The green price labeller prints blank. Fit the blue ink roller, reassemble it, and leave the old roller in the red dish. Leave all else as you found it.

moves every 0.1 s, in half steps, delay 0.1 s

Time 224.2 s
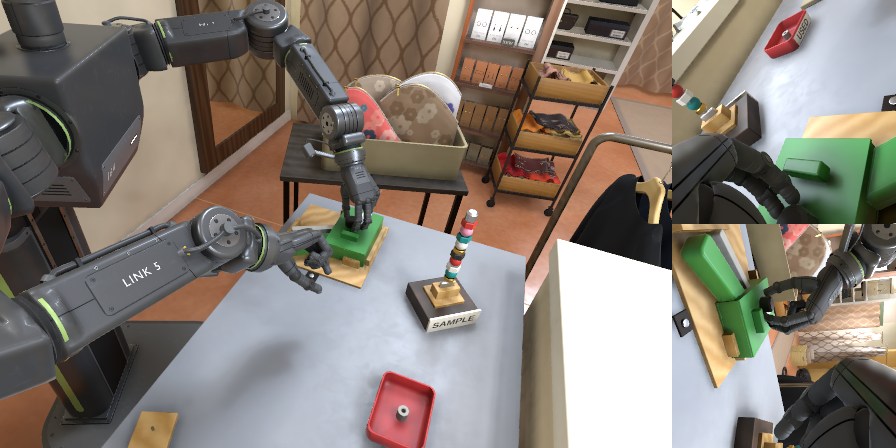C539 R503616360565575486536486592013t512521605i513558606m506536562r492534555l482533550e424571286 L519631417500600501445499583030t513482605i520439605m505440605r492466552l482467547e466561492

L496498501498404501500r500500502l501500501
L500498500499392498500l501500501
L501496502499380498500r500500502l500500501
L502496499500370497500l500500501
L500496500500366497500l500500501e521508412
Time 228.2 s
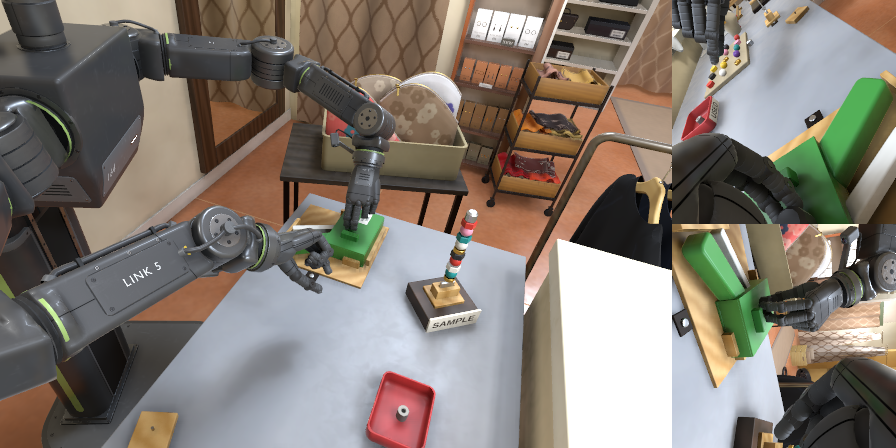C539 R504616360564575486536486592013t512521605i513558606m506536562r492534555l482533550e424571286 L519631417500600501525500597018t513476604i520446605m505446605r491465547l482465543e469576485

hold
hold
hold
hold
L498498501502492499500t500484495i499509497m500507497
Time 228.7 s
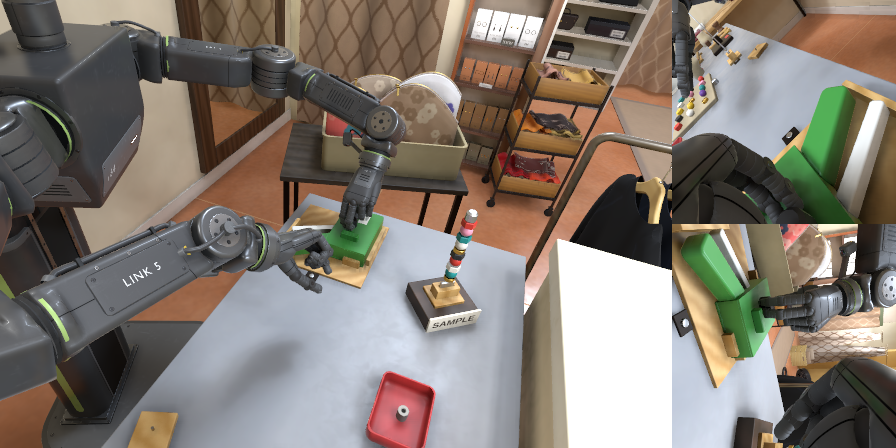C539 R503616360565575486536486592013t512521605i513558606m506536562r492534555l482533550e424571286 L519631416499600500543501590018t513477604i520446605m505447605r491464547l482465543e471579477

L498498501502480499500t500493498i500504499m500503499
L498498501502452499500t500501500i500499500m500499500e490488547
L497498502500422500500m500499500
Re502500503 L498498504499394498500t501501500i499498500m500498500e478458584
L497498502497380500500t501502500i499498500m500497500
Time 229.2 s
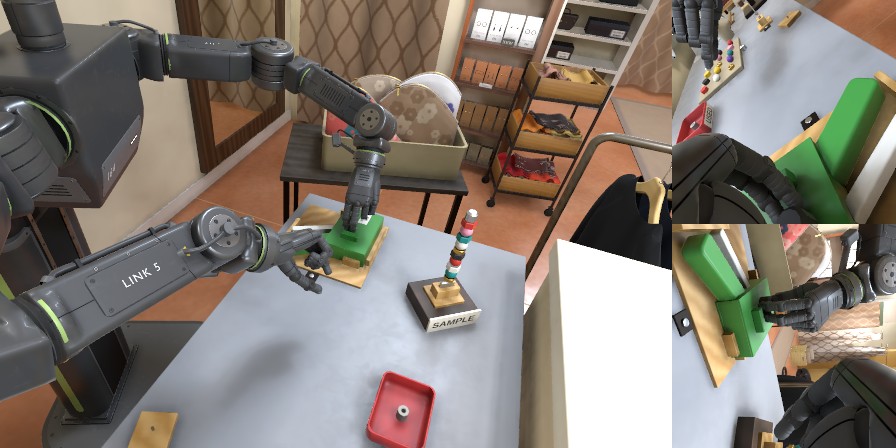C539 R503616360565575486536486592013t512521605i513558606m506536562r492534555l482533550e424571286 L519631416500600501514499599021t512479605i520445606m505445605r491464547l482465543e469577484

L497496502497384500500t501504500i500495500m500495500
L494496499496394498500i500494500r500502502l500501501e488386504
L494496502497402500500t500502500i500496500m500497500r500501505l500502504e492384476
L494498502498404501500i500499500r500501504l500501503e496418471
L494498502497404502500l501501505e502472479
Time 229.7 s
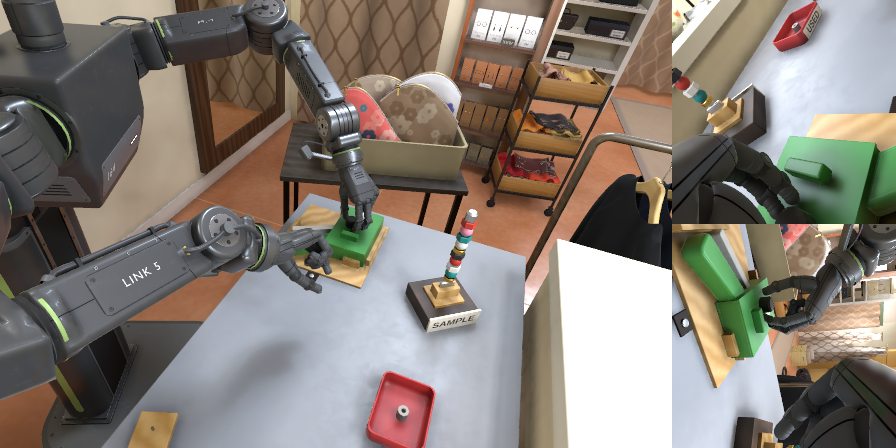C539 R503616360565575486536486592013t512521605i513558606m506536562r492534555l482533550e424571286 L519631416501600502445499583030t513482605i520439606m505440605r492466549l482466544e466559491

L498498501497398500500r500500502
L501496502498386497500l501500503
L503496500499374496500r500500502e519506438
L502496499500368497500r500500502l500500501
L500496500500364497500l500500501e520502400
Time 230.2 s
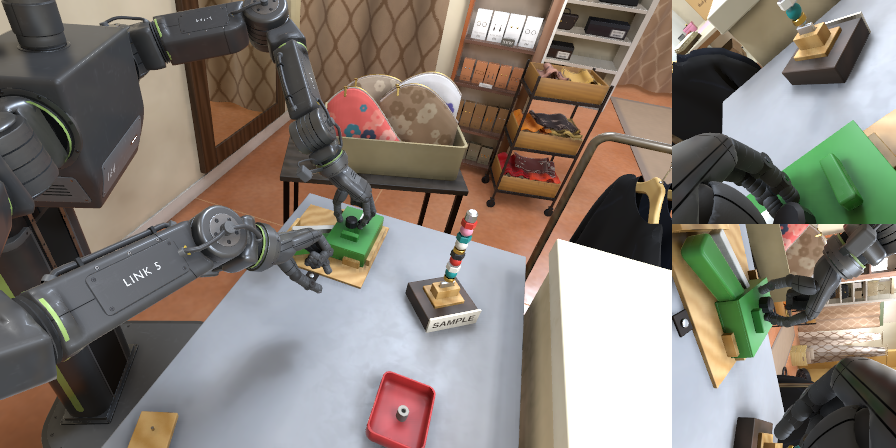C539 R503616360565575486536486592013t512521605i513558606m506536562r492534555l482533550e424571286 L519631417499600500401499513031t513483605i520439606m505440605r492466553l482467549e467555485

L498498501502364499500r500500502e514494382
L497498502502370499500e505480369
L497498502503382500500e498486377
L498496501502408499500e492486399
L497496500500444500500
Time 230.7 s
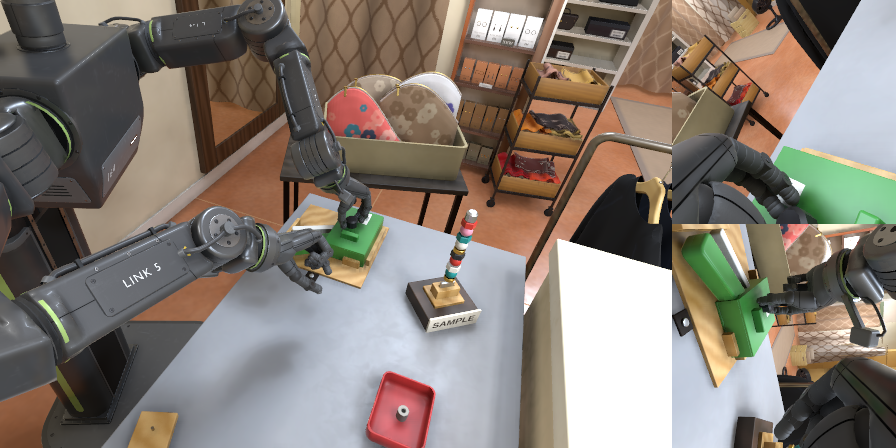C539 R503616360564575486536486592013t512521605i513558606m506536562r492534555l482533550e424571286 L519631417500600500429500430031t513483605i520439606m505440605r492466556l482467550e470553463

L497496500500474500500
L497498502
hold
hold
Lt500497500i500503500m500502500
L498498501500502500500t500494500i500506500m500505500
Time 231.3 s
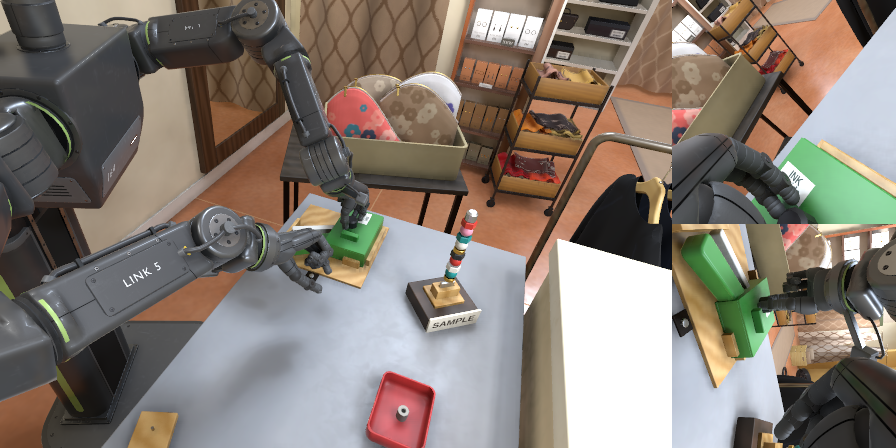C539 R503616360565575486536486592013t512521605i513558606m506536562r492534555l482533550e424571286 L519631417500600500442500419031t513483605i520439606m505440605r492466556l482467550e469552455

L497498502500504500500i500506500
L497498502500506500500t500495500i500506500m500505500
L497498502500510500500t500500499i500506500m500505500
L497500502500520500500t500501500i500501500m500505500e504508522
L498500501500540500500t500494499i499504499m500502499
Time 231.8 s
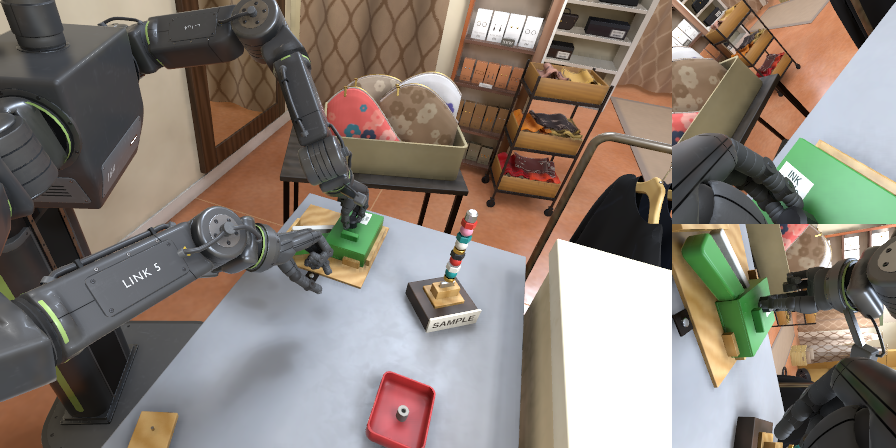C539 R503616360565575486536486592013t512521605i513558606m506536562r492534555l482533550e424571286 L519631417500600500439500420021t513479605i520446606m505445606r492466556l482467550e469552456

L498500501500564500500t501485497i499506498m500503498r500500498l500500498
L498498501500594500500t501478493i499510496m500506496e500494580
L496500501498616501500t500484496i499507498m500505498r500500497l501500498e499514613
L496498501497630500500t500484495i498508497m500506497l501500498e495532634
L495498504497634500500t501483495i498510497m500508497r500500498
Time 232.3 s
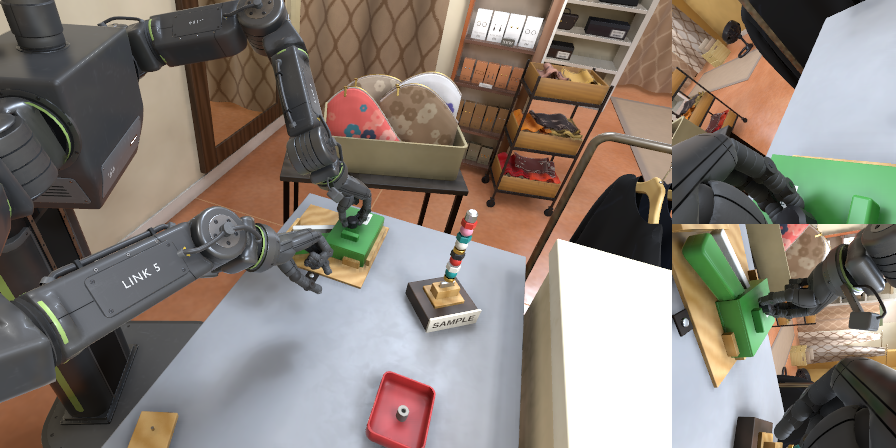C539 R503616360565575486536486592013t512521605i513558606m506536562r492534555l482533550e424571286 L519631417499600501409500459018t513477604i521446606m505446605r492466554l482467548e469552468

L497498502499636498500t501481493i498511496m500509496r500500498l500500498
L496498501499634498500t501481494r500500498l500500498
L496498501497626500500r500500498
L497498502496614498500t501482494r500500498l500500498
L500496503496606498500e496538531
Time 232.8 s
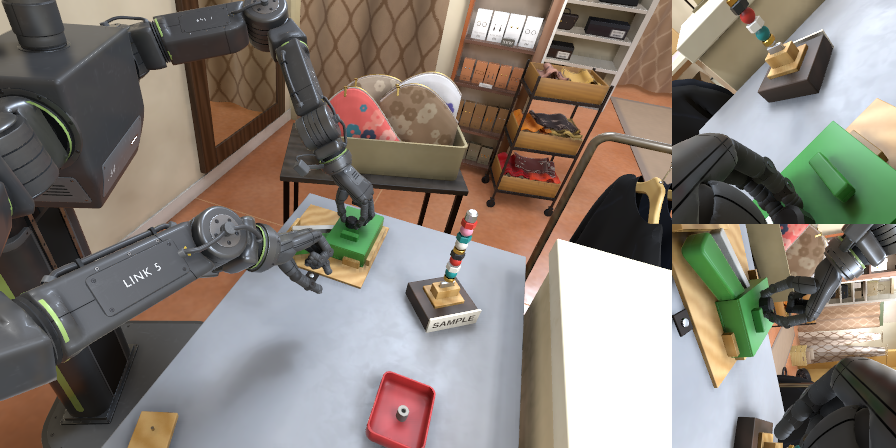C539 R504616360564575486536486592013t512521605i513558606m506536562r492534555l482533550e424571286 L519631417499600502414498550018t512476604i520446605m506445605r492466550l482467545e466556489

L500496503496606498500r500499498l500499499
L498496501496610498500
L498498501496620501500
L498498501496628501500e521584442
L497498500496624501500r500499499l500499499
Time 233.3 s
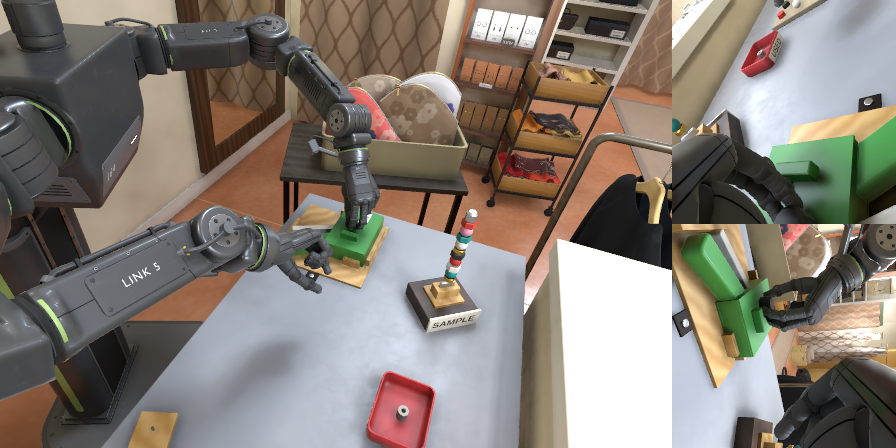C539 R503616360565575486536486592013t512521605i513558606m506536562r492534555l482533550e424571286 L519631417500600502474498597018t513476604i520446605m506445605r492465548l482466544e467570493

L496496498496610498500
L494496499496576498500
hold
hold
hold
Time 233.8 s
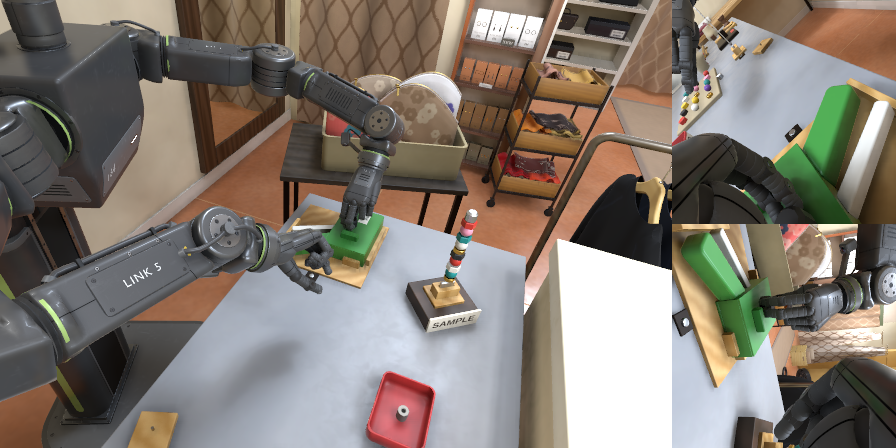C539 R504616360564575486536486592013t512521605i513558606m506536562r492534555l482533550e424571286 L519631417500600499540501592018t513476604i520446605m506446605r492465547l482465543e470579479

hold
hold
hold
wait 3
L498496501500494500500t500489497i499506498m499505498
L497496500500480500500t500499500i500501500m500501500
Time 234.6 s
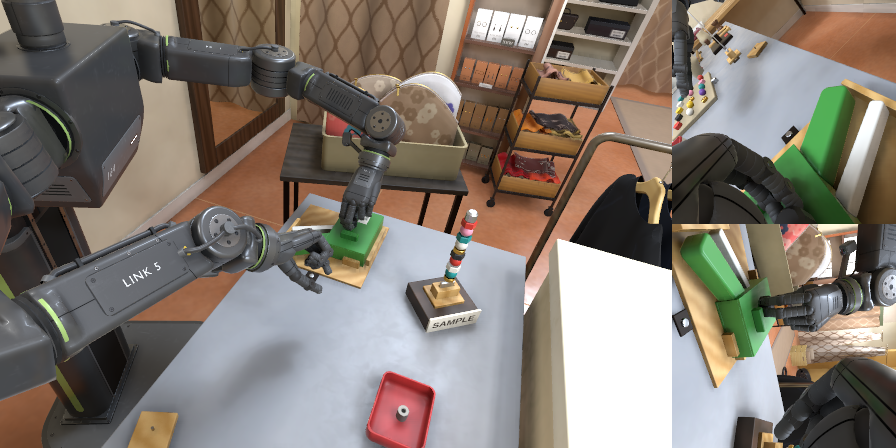C539 R503616360565575486536486592013t512521605i513558606m506536562r492534555l482533550e424571286 L519631417500600500543500590018t513476604i520446605m506446605r492465547l482465543e471578478

L498496501500452500500t500501500i500499500m500499500e490486547
L497498502500422500500t501501500i500498500m501498500
L498498504500396500500t501501500i500497500m500498500
L497498502500380500500t501502500i500497500m500498500e477438570
L497496502497382500500t500504500i500496500m500496500
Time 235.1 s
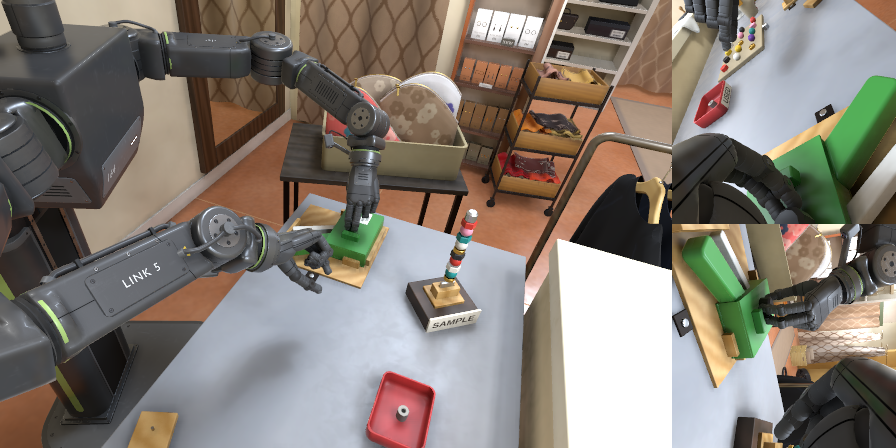C539 R503616360565575486536486592013t512521605i513558606m506536562r492534555l482533550e424571286 L519631417500600502497498600024t513479605i520443605m506443605r492465547l482465543e468575488

L494496499494392499500e488384504
L493496500494402499500t500502500m500498500r500500501l500501503e492384476
L494498502498406501500r500501505e497420470
L494498502498406501500r500500504l500502505e502472479
L498498501498398501500r500501502l500500503
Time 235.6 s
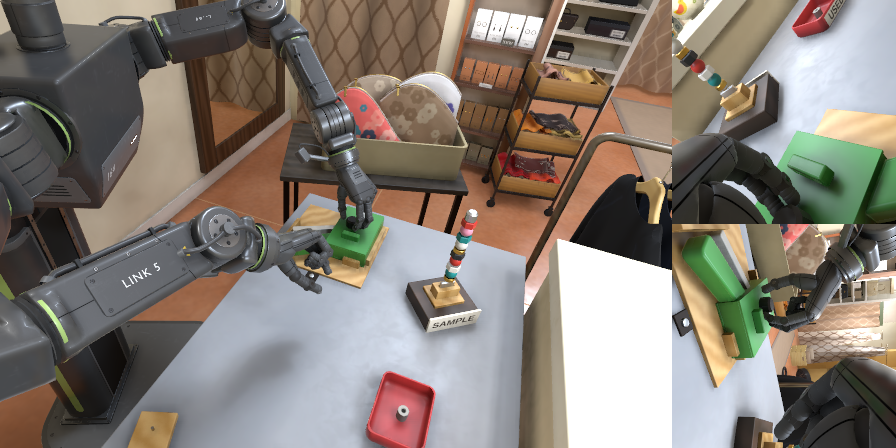C539 R503616360565575486536486592013t512521605i513558606m506536562r492534555l482533550e424571286 L518631417499600501429498571030t513482605i520440605m506439605r492465550l482466545e466555490

L501496502499384498500r500500502
L503496500499374496500l501500501
L502496499499368496500l501501502e522508419
L500496500500366497500r500500502l500500501e521500397
L500498500502364499500l500500501e515492379
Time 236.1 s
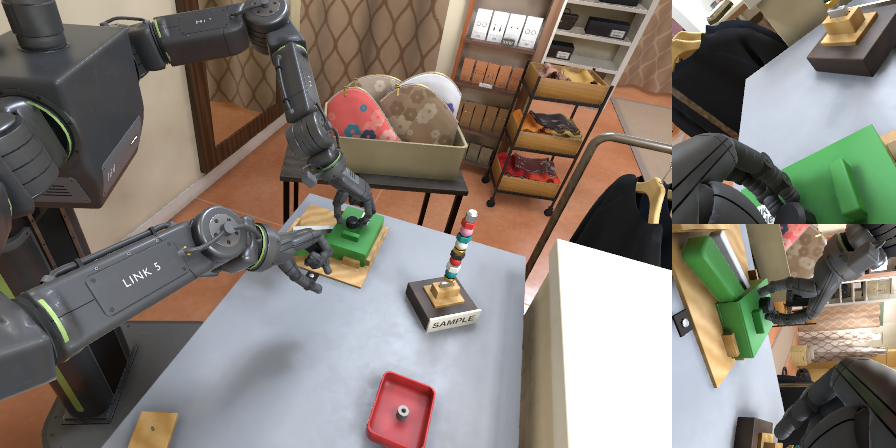C539 R503616360565575486536486592013t512521605i513558606m506536562r492534555l482533550e424571286 L519631417499600500400499494031t513482605i520440605m506439605r492465553l482467549e468556482

L498498501503370500500e505482369
L497498502503382500500r500501501e498486377
L497496502502408499500e492484399
L496496501502444499500
hold
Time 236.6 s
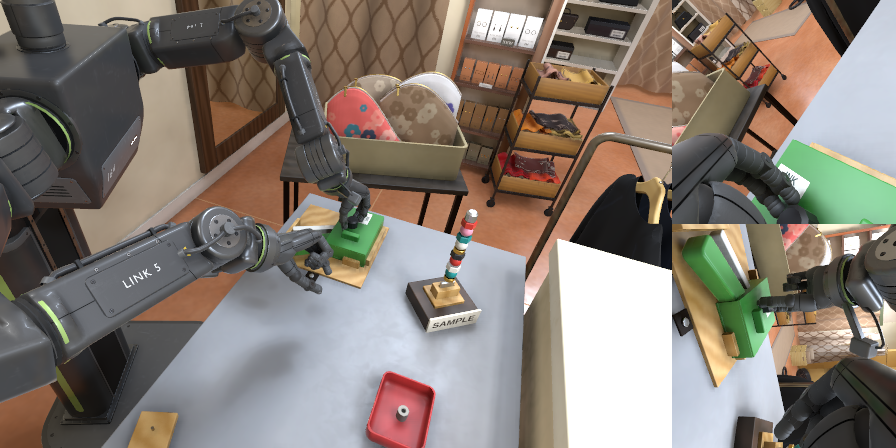C539 R503616360565575486536486592013t512521605i513558606m506536562r492534555l482533550e424571286 L519631417500600500436500423031t513482605i520440605m506439605r492466555l482467550e470553459

hold
L498498501
L498498501500498500500
hold
hold
